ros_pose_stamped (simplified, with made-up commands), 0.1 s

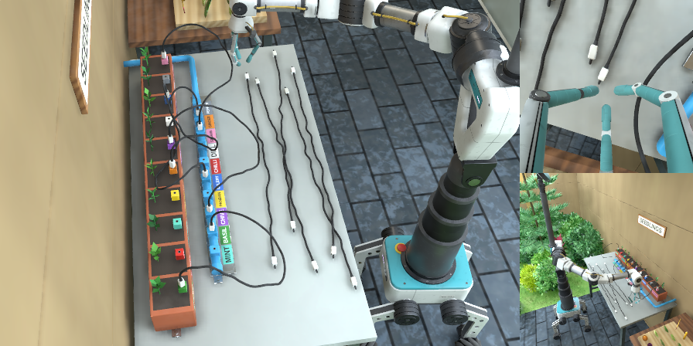R 672 -548 875, 0 0 -100, 100 0 0, 27, tips 0 -20 199, 17 10 199, -17 10 200. Base. Camera 617 1095 2294, 0 -62 -78, -100 0 0
pose: {position: {x: 0.6722, y: -0.5484, z: 0.8751}, orientation: {x: -0.706, y: -0.709, z: 0.002, w: 0.001}}
gripper: {position: 0.0269}
thumb: {thumb_x: 0.0000, thumb_y: -0.0197, thumb_z: 0.1994}
index: {index_x: 0.0170, index_y: 0.0102, index_z: 0.1993}
middle: {middle_x: -0.0173, middle_y: 0.0100, middle_z: 0.1995}
base: {forward: 0.0000, left: 0.0000, turn_left: 0.000}

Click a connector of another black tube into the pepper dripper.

pose: {position: {x: 0.6722, y: -0.5484, z: 0.8714}, orientation: {x: -0.705, y: -0.709, z: 0.001, w: 0.000}}
gripper: {position: 0.0272}
thumb: {thumb_x: 0.0000, thumb_y: -0.0198, thumb_z: 0.1996}
index: {index_x: 0.0173, index_y: 0.0104, index_z: 0.1994}
middle: {middle_x: -0.0170, middle_y: 0.0099, middle_z: 0.1995}
base: {forward: 0.0001, left: -0.0001, turn_left: 0.000}
